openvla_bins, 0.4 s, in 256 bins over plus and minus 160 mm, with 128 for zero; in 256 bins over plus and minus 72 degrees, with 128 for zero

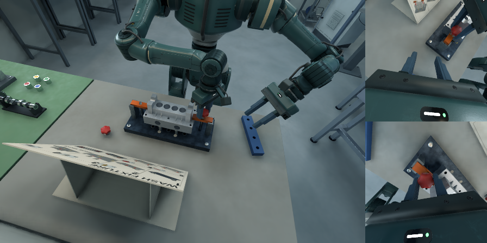R 79 -34 645, -5 62 78, -74 51 -45, 35. L 237 -10 577, -67 58 46, -24 -76 61, 46. Base. Camera 618, 6 -62 -78

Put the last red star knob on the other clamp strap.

128 128 129 124 174 186 0 128 128 128 128 128 128 107 128 128 128
